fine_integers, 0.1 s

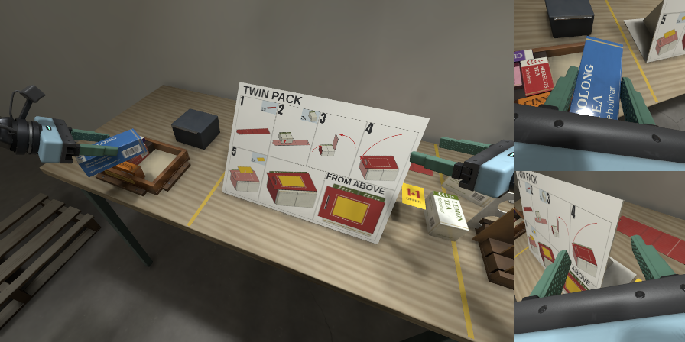R 504 -334 236, 82 44 -37, 48 -88 0, 79. L 594 352 176, 53 -63 -56, -76 -65 1, 54. Base. Head 0 46. Camera 167 0 528, 70 0 -72, 0 -100 0
50394,-33422,23558,-23173,-5900,-15807,7874,59430,35221,17649,22519,-10285,11825,5364,0,0,0,6,8020

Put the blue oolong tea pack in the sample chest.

50384,-33447,23558,-23171,-5898,-15808,7874,60004,34799,17349,22786,-9930,11967,5083,1,-6,0,-15,8022
